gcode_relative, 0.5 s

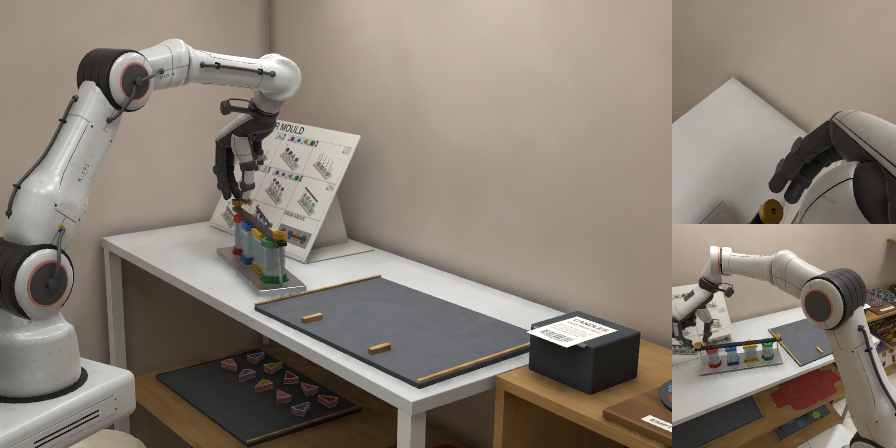R 704 62 941, 1 -1 -100, 39 92 0, 33, tips 21 40 176, 33 94 178, 9 94 178, -14 57 93, -30 56 85. Base. Camera -880 -1125 1350, 84 49 -24, 51 -86 0

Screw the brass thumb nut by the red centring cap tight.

G91 G1 X0.3 Y0.3 Z-9.5 A0.2 B-0.2 C25.3 S32.8
